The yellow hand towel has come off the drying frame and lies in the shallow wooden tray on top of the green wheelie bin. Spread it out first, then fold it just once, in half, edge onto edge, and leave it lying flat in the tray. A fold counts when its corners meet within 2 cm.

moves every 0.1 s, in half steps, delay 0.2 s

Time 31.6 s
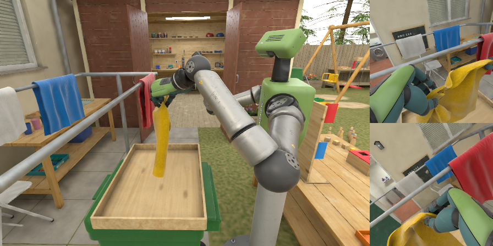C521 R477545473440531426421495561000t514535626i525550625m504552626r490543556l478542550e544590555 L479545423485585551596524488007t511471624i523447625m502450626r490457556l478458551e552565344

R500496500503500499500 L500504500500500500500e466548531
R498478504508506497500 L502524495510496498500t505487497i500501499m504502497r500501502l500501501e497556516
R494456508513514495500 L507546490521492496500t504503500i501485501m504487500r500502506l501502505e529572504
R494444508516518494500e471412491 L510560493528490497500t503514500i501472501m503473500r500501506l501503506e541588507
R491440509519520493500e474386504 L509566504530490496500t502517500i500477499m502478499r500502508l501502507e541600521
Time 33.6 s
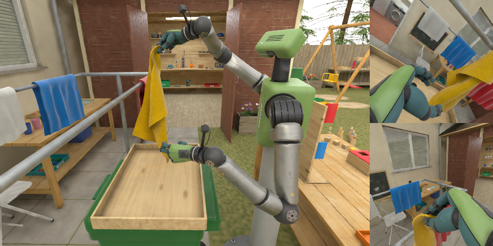C521 R470498484426566491460466585000t514536625i525550625m504552626r490543556l478542550e550507539 L485597439468521592594500533052t515487624i524420625m506420625r490460566l478461559e592639390

hold
hold
hold
hold
hold
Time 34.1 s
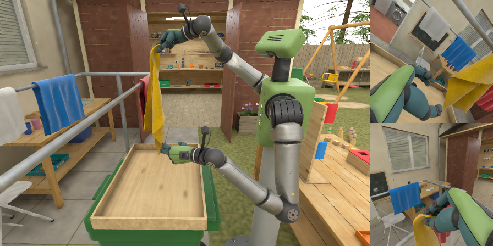C521 R470498484425566492460466585000t514536625i525550625m504552626r490543556l478542550e551506538 L485598439467520592594500534052t515487624i524420625m506420625r490460566l478461559e593640391

hold
hold
hold
hold
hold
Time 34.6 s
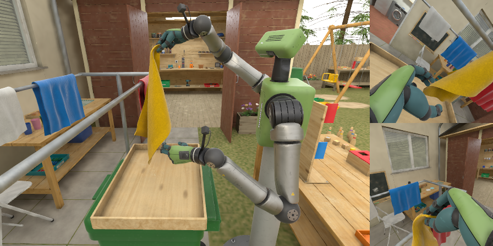C521 R470498484425566492460466585000t514536625i525550625m504552626r490543556l478542550e551506538 L485598439467520592594500534052t515487624i524420625m506420625r490460566l478461559e593640391

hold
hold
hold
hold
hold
